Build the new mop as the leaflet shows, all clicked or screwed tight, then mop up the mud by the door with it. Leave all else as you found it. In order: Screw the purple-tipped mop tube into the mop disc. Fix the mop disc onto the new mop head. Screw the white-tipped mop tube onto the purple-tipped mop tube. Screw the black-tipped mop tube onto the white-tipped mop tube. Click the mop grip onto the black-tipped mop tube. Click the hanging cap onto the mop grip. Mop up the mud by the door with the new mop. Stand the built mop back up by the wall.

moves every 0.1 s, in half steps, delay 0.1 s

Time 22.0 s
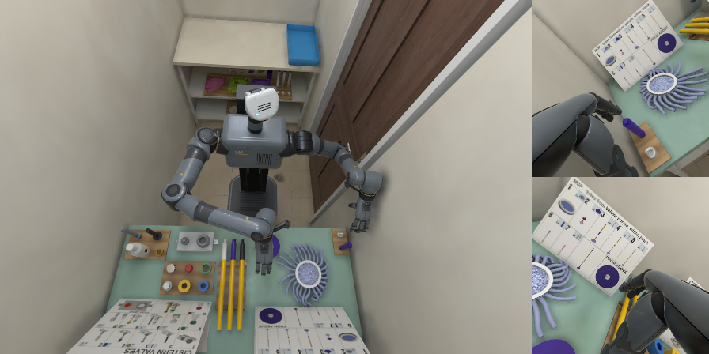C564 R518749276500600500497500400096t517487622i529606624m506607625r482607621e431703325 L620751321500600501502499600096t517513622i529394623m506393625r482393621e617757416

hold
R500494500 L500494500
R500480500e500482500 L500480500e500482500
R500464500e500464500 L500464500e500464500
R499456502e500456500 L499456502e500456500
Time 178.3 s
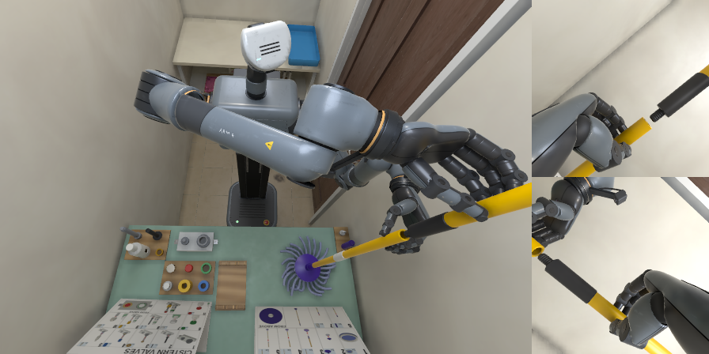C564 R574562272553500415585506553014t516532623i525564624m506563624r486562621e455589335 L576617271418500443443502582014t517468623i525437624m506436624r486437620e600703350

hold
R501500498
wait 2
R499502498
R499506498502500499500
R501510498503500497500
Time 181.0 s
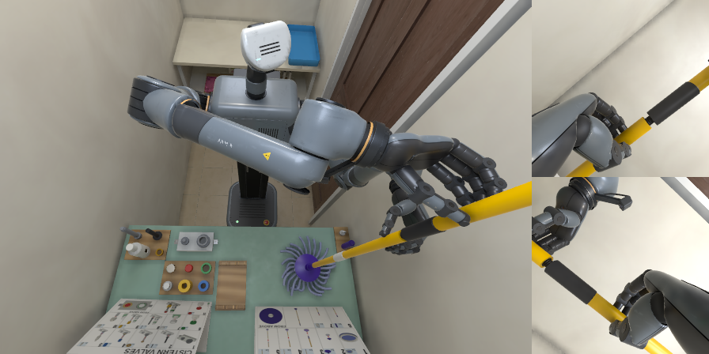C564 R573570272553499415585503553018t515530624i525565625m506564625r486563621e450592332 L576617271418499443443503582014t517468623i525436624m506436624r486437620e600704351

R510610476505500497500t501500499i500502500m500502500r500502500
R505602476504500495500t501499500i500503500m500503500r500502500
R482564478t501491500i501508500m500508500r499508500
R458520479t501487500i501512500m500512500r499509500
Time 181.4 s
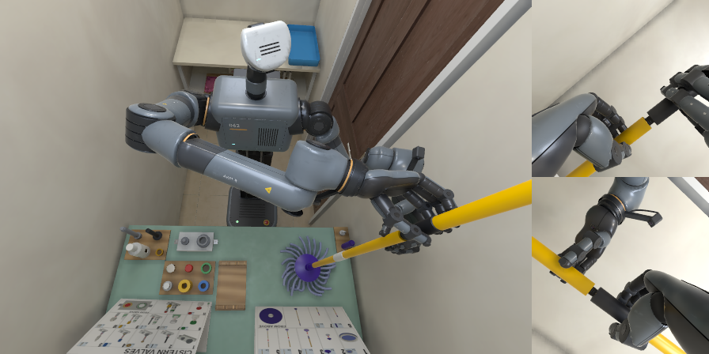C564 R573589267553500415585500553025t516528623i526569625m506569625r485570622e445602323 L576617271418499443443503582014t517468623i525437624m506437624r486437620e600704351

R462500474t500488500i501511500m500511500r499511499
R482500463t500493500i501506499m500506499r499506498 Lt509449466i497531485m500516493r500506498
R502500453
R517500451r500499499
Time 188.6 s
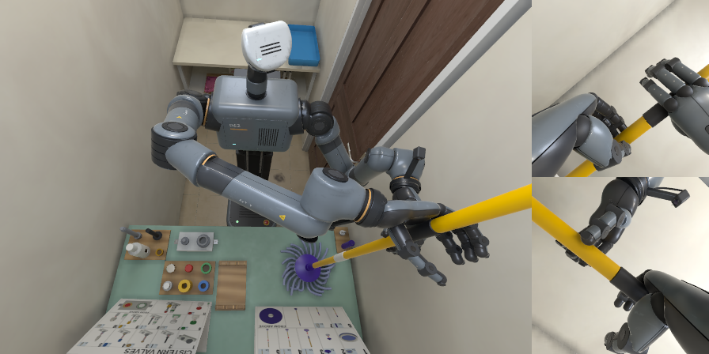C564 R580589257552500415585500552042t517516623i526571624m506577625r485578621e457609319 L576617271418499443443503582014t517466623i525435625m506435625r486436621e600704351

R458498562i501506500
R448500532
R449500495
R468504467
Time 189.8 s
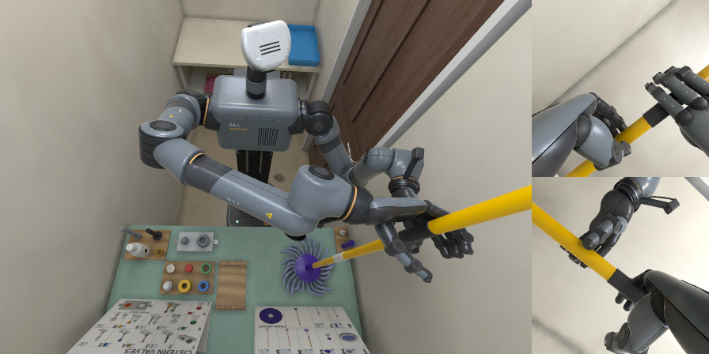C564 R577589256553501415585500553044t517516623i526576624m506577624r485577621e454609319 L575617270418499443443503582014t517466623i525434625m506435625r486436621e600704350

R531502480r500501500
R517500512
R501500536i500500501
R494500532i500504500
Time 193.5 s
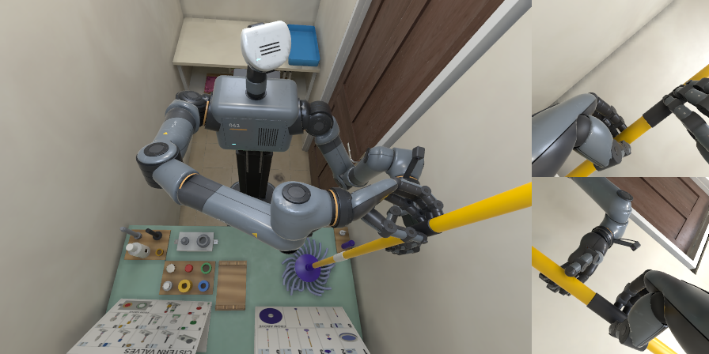C564 R573589271581500441559500581017t516530623i525563625m506564624r486563621e447619313 L576617271418499443443503582014t517466623i525435625m506435625r486436621e600704351

R504500501500520500500
R504500501500520500500
R504500501500520500500
R502500501500520500500
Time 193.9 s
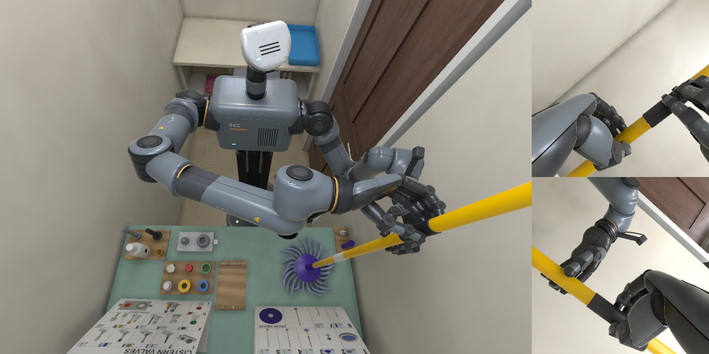C564 R573589271571500430570500571017t516529623i525563624m506564624r486562621e445615316 L576617271418499443443503582014t517466623i525435625m506435625r486436621e600704351

R502500501500520500500
R502500499500516500500
R502500499500510500500
R502500499502508501500
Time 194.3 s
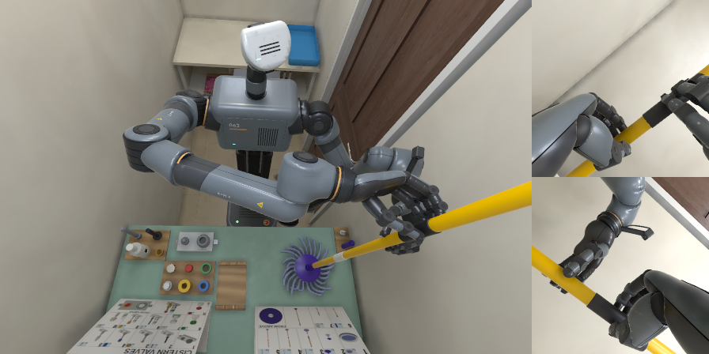C564 R573589271563500423577500563017t516529623i525563624m506563624r486562621e444609318 L576617271418499443443503582014t517466623i525435625m506435625r486436621e600704351

R501500498502508501500
R501500498500500500500 L501500498500500500500
hold
R501502496500498500500
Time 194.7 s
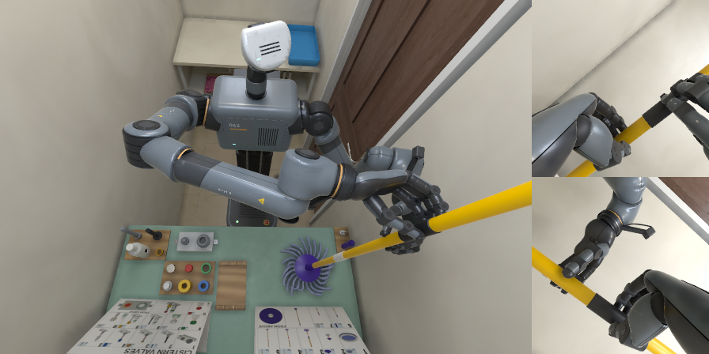C564 R573589271563500422578500563017t516529623i525563624m506563624r486562621e444608319 L576617271418499443443503582014t517466623i525435625m506435625r486436621e600704351

hold
R499500502
hold
hold
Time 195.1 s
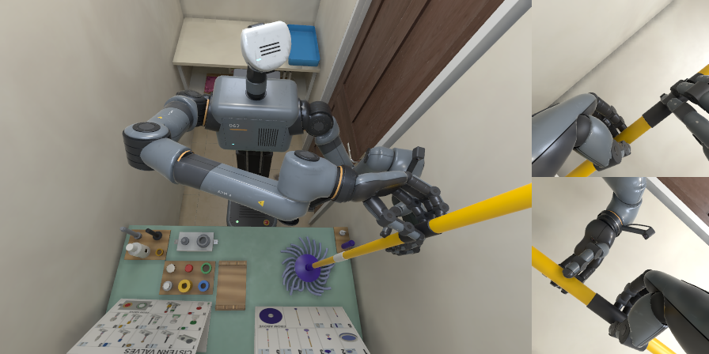C564 R573589271563500422578500563017t516529623i525563624m506563624r486562621e444609319 L576617271418499443443503582014t517466623i525435625m506435625r486436621e600704350

R502502501500508500500
R502502501500514500500
R503502503500518500500t510552467m500485493
R503502503500520500500
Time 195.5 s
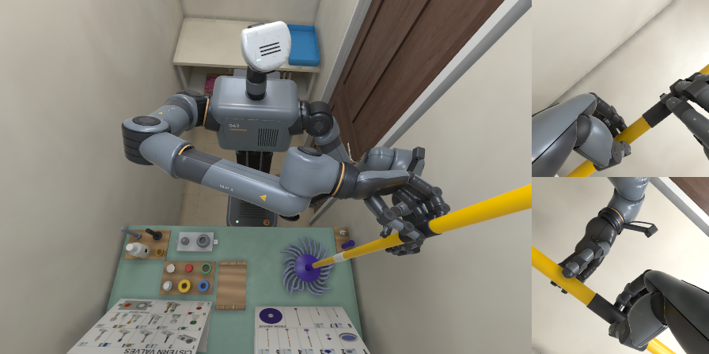C564 R574589271556500417583500556017t516529623i525562624m506563624r486562621e444604322 L576617271418499443443503582014t517466623i525435625m506435625r486436621e600704351

R504502501500516500500
R502502499500510500500
R501502498502508501500
R501502498502508501500
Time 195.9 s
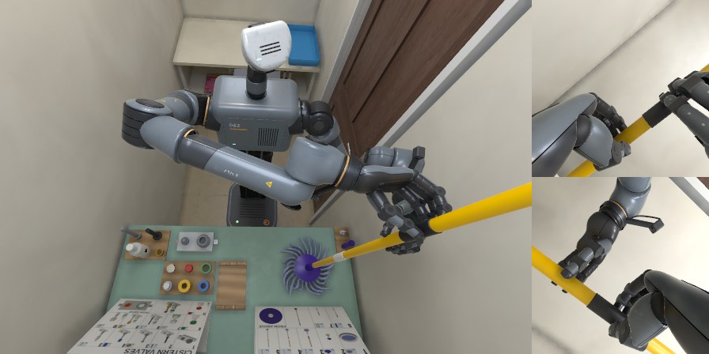C564 R574589271549500413587500549017t516529623i525562624m506563624r486562621e446598327 L576617271418499443443503582014t517466623i525435625m506435625r486436621e600704351

R500502500500508500500
R502502501500508500500
R502502499500508500500
R502502499500506500500
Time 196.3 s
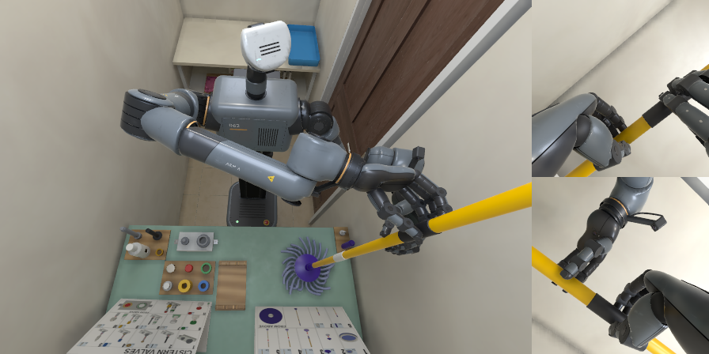C564 R574589271546500411589500546017t516529623i525562624m506563623r486562621e447595329 L576617271418499443443503582014t517466623i525435625m506435625r486436621e600704351

R502502499500506500500 L501502498
R501502498500508500500
R500502500500508500500
R502500501502508501500
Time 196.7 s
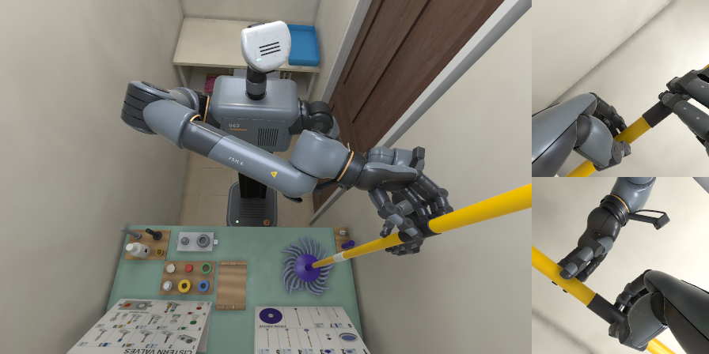C564 R574589271541500409591500541017t516529623i525562624m506563623r486562621e448592332 L576617271418499443443503582014t517466623i525435625m506435625r486436621e600704351

R504502499502514501500
R504502499500518500500
R502500499500500500500 L502500501500500500500
Rt511553466i498471486m500486495r500492497
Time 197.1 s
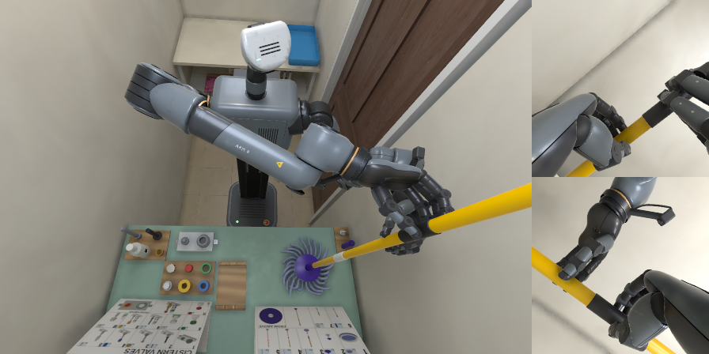C564 R574589272535500406594500535017t516528623i525562624m506562623r486561620e451587337 L576617271417499444444503582014t517466623i525435625m506435625r486436621e600704351

hold
hold
L500500500
hold
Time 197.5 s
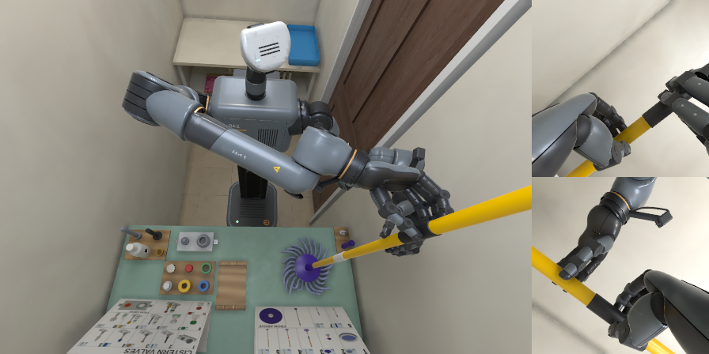C564 R574589271538500408592500538017t517528623i525562624m506562624r486561620e450589335 L575617271417499444444503583014t517466623i525435625m506435625r486436621e600704350

Rt510553468i498472487m500487495r500493497
R501502498500498500500t505528490i499486495m500494498r500497499
R497502497500492500500t500499500i500499500m500499500r500500501
R495500496501488498500i500501500m500501500r500501500
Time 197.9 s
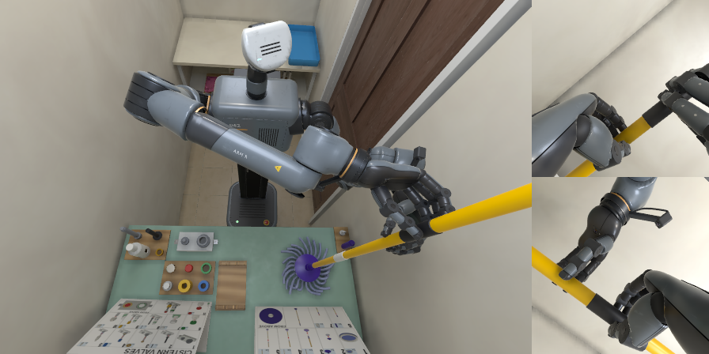C564 R575589271541500409591501541019t517527624i525562624m506563624r486561621e449591333 L576617271417499444444503583014t517466623i525435625m506435625r486436621e600704350

R497500497501488498500t500499500i500502500m500502500r500502500
R499500498500490500500i500502500m500502500r500503500
R500500500500492500500t500498499i500503500m500503500r500503500
R505500491500494500500t501492499i501510500m500509500r499509500
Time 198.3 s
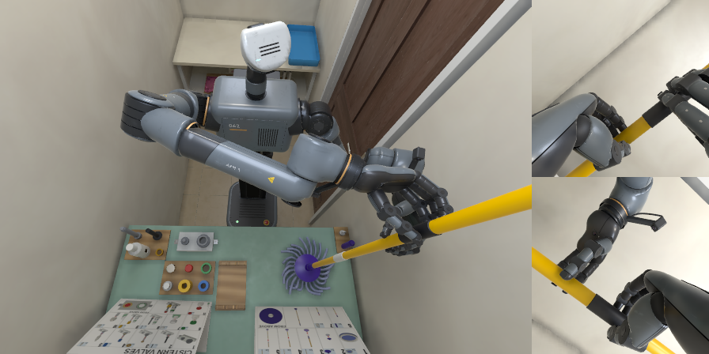C564 R574589271548500412588500548024t516524624i525565624m506565624r486564621e446596328 L576617271417499444444503582014t517466623i525435625m506435625r486436621e600704350

R511502476500496500500t501490499i501512500m500512500r499511500
R517504465500496500500t500494500i501509500m500508500r499509500
R518504462i500503500
R519504464500498500500r500502500
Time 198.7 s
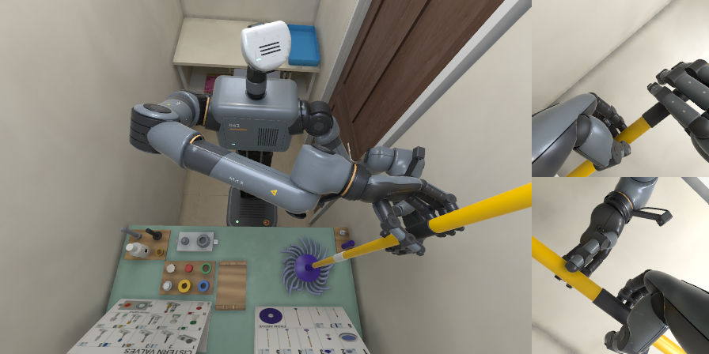C564 R577590266550501413587500550043t517516623i526576624m506576624r485575621e449601324 L576617271418499443443503582014t517466623i525435625m506435625r486436621e600704350

R519504466500498500500t500501500
R519502466498496499500
R517502465
R513504472501498498500
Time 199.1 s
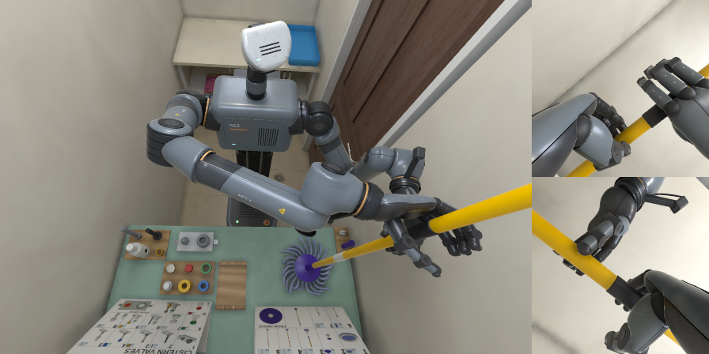C564 R581591257552500414586500552042t517517623i526576624m506576624r485576621e457608319 L576617271418499443443503582014t517466623i525435625m506435625r486436621e600704350

R506502487
hold
hold
hold
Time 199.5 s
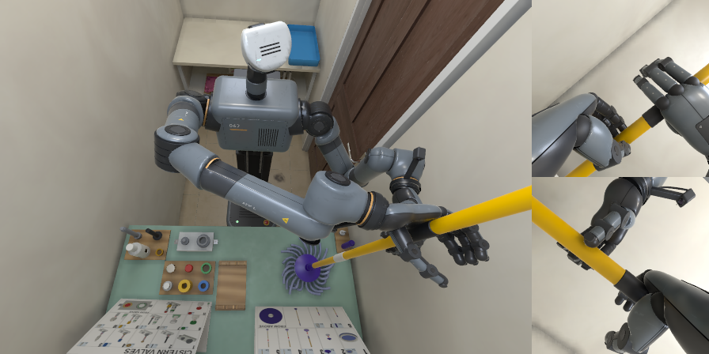C564 R582591256552500415585500552042t517517623i526576624m506576624r485576621e459610319 L576617271418499443443503582014t517466623i525435625m506435625r486436621e600704350

hold
R501498498
R498498499
hold
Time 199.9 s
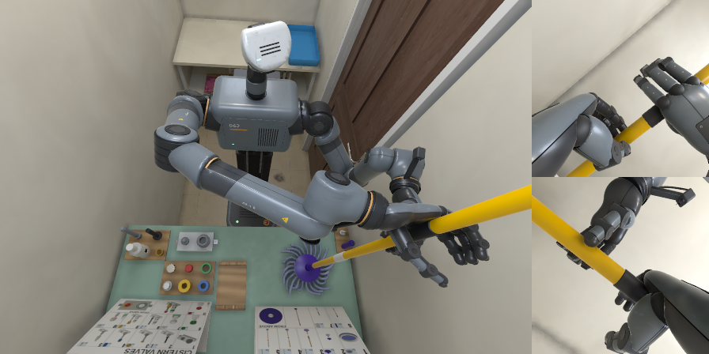C564 R582591256552500415585500552042t517517623i526576624m506576624r485576621e459610319 L576617270418499443443503582014t517466623i525435625m506435625r486436621e600704350

hold
hold
Rt500496500i500499500m500499500r500499500
Rt500480500i499492501m500491502r501490501
Rt501483502i498483496m500484494r501483495
